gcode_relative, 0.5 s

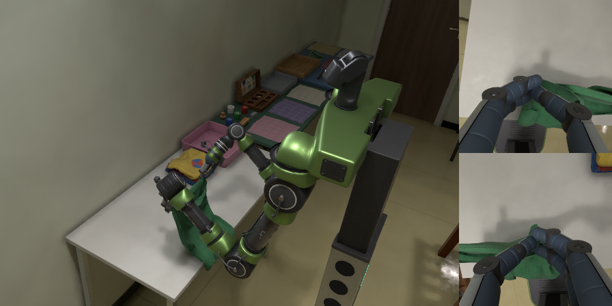R 562 -104 241, 34 14 -93, -8 -98 -18, 0, tips 0 -6 146, 12 4 147, -12 4 147. L 564 139 243, 34 -14 -93, 9 -98 18, 0, tips 0 -2 143, 12 0 147, -12 -12 145. Base. Camera -195 1140 1328, 38 -74 -55, -86 -50 8

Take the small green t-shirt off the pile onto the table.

T1 G91 G1 X1.4 Y-0.2 Z-0.8
T2 G91 G1 X1.4 Y-0.2 Z-0.8
M100 (base) 114.8 -2.3 0.1
